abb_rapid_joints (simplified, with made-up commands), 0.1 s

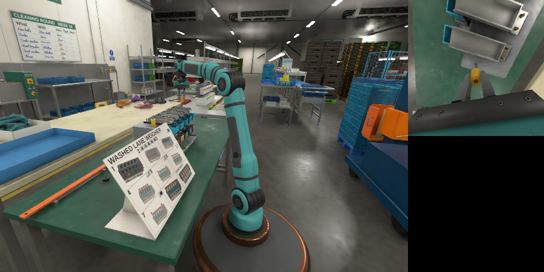R joints -20 14 73 0 93 18, 757 249 292, 0 0 -100, -2 100 0, 21. Base. Camera -708 437 531, 91 -23 -34, -24 -97 2
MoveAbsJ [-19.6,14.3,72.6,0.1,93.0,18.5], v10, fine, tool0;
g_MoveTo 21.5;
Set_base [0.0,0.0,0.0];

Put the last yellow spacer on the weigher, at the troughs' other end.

MoveAbsJ [-19.6,14.3,73.3,0.1,92.3,18.4], v30, fine, tool0;
g_MoveTo 12.6;
Set_base [0.0,-0.1,0.0];
